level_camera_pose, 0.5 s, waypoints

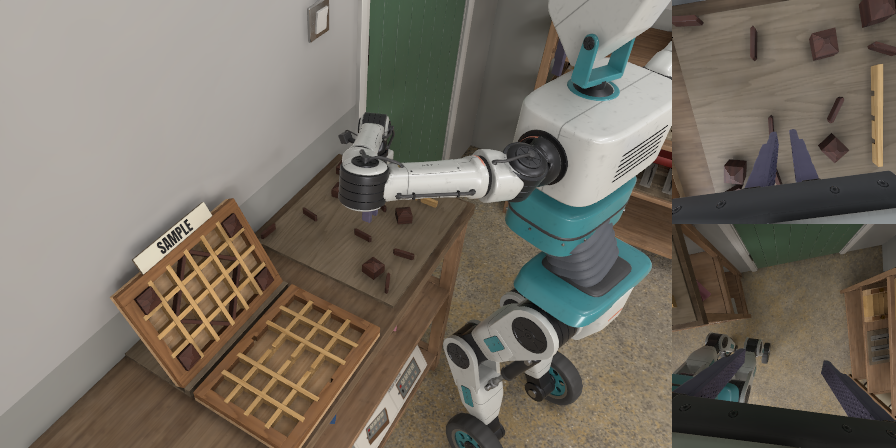R 633 753 1442, 0 100 0, 78 0 63, 128. L 84 993 1105, 0 100 -1, 53 1 85, 20. Base. Camera 1070, 0 68 73, 100 0 0
R658688611500600500578500563128 L521748526500600499553501585020 B500500500

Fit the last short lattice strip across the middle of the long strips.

L542751568500600500553500585020
